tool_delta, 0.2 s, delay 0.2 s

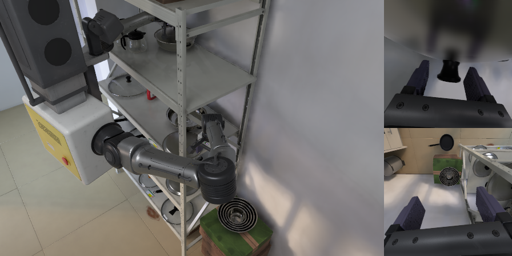R 83 846 795, 0 100 0, -76 0 65, 94. L -79 599 1554, 44 62 65, -83 0 56, 64. Base. Camera 1484, 1 66 75, 100 -1 0

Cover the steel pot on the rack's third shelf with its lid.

L520495460502505503500 B500500500
